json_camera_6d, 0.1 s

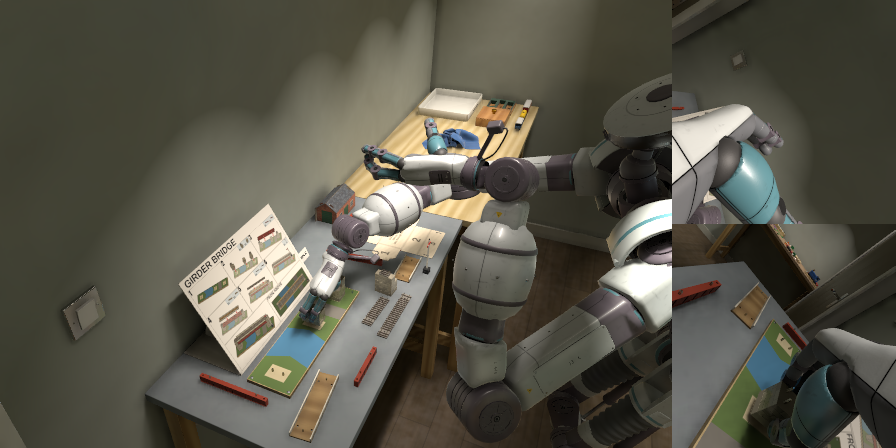R -61 249 1492, -33 78 52, -41 38 -83, 31, tips 21 31 153, 29 83 154, 5 84 154. L 133 -175 1080, -34 -60 73, 90 -44 6, 119, tips 21 14 152, 30 -130 154, 6 -130 154. Camera 1939, -2 -84 -55
{"right": {"position": [-0.061, 0.249, 1.492], "rotation": [0.851, 0.488, -0.193, -0.408, 0.382, -0.829], "gripper": 0.031, "thumb": [0.021, 0.031, 0.153], "index": [0.029, 0.083, 0.154], "middle": [0.005, 0.084, 0.154]}, "left": {"position": [0.133, -0.175, 1.080], "rotation": [-0.280, -0.672, -0.685, 0.897, -0.438, 0.063], "gripper": 0.119, "thumb": [0.021, 0.014, 0.152], "index": [0.030, -0.130, 0.154], "middle": [0.006, -0.130, 0.154]}}

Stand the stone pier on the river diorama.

{"right": {"position": [-0.061, 0.252, 1.494], "rotation": [0.851, 0.489, -0.192, -0.408, 0.386, -0.828], "gripper": 0.017, "thumb": [0.022, 0.047, 0.149], "index": [0.029, 0.073, 0.152], "middle": [0.006, 0.078, 0.153]}, "left": {"position": [0.133, -0.175, 1.081], "rotation": [-0.280, -0.672, -0.685, 0.897, -0.438, 0.063], "gripper": 0.119, "thumb": [0.021, 0.013, 0.152], "index": [0.030, -0.130, 0.154], "middle": [0.006, -0.130, 0.154]}}
